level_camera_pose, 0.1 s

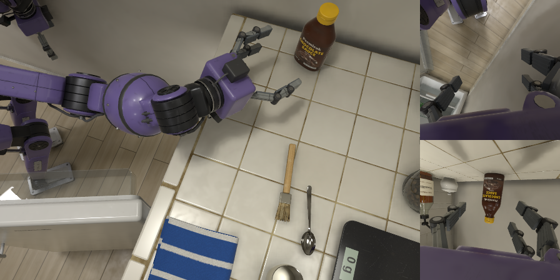R 125 614 400, 79 27 55, -55 -9 83, 105. L -587 1040 764, 0 100 0, -43 0 90, 128. Camera 1636, -2 93 35, 100 2 0
R531653350579527555445491583105 L353760441500600500457500590128

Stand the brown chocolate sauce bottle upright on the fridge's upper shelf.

R533657352574534558439497580105
